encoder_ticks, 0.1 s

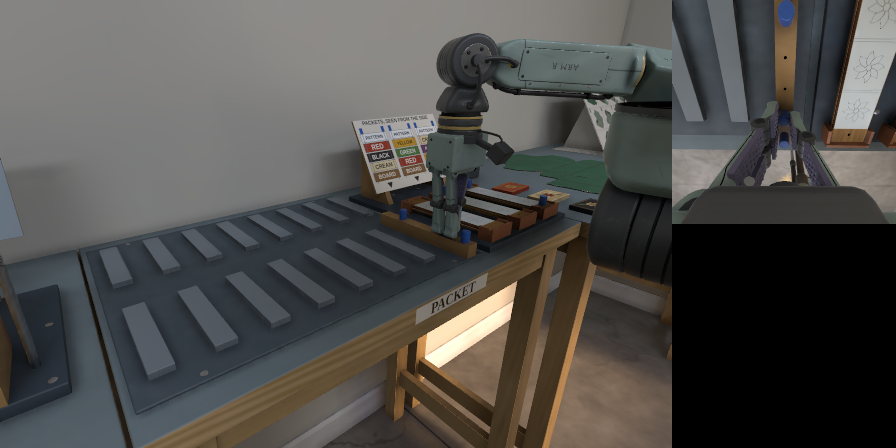R joints 85 106 -66 138 -62 94 -124, 509 -55 36, 0 0 -100, 2 -100 0, 12. Torso joints 585. Base. Camera 151 440 260, 75 -55 -36, -59 -80 -1
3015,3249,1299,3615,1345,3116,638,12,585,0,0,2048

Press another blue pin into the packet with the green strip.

3014,3248,1298,3615,1345,3114,639,0,585,0,0,2048
